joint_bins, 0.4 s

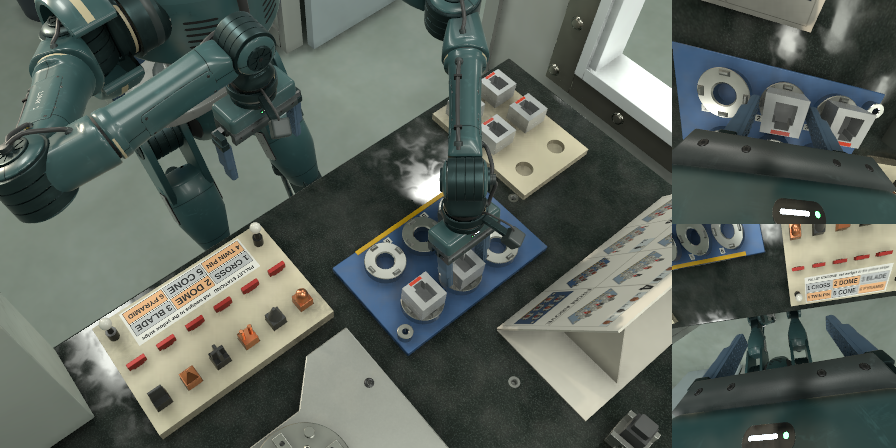R joints 107 39 -82 122 -69 98 -94, 333 -117 256, 0 0 -100, 0 -100 0, 110. L joints 86 9 -99 55 85 -72 44, 612 54 55, 17 -1 -99, -8 -100 0, 66. Torso joints 414. Base. Camera 904 -463 1085, -41 34 -85, 67 74 -2

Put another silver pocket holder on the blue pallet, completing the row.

128 128 128 128 128 128 128 255 137 135 133 140 130 118 131 152 128 128 128 128
